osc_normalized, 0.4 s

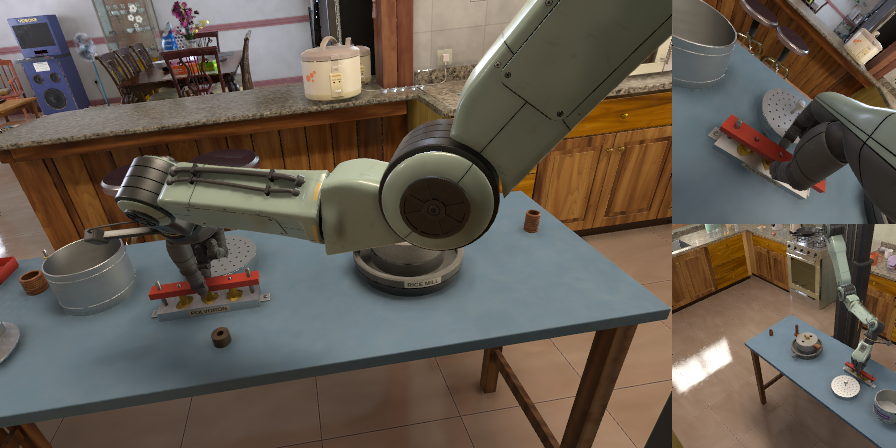R 280 617 63, 1 0 -100, 96 28 1, 11, tips 20 36 148, 21 79 150, 8 54 76, -13 52 67. Camera -235 251 479, 85 19 -49, 17 -98 -9

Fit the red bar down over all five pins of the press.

[-0.002, 0.018, 0.193, 0.000, 0.000, 0.000, 0.64, 0.000, -0.042, 0.000, -0.007, 0.040, -0.006, 0.000, -0.001, 0.049, 0.000, -0.008, 0.043]
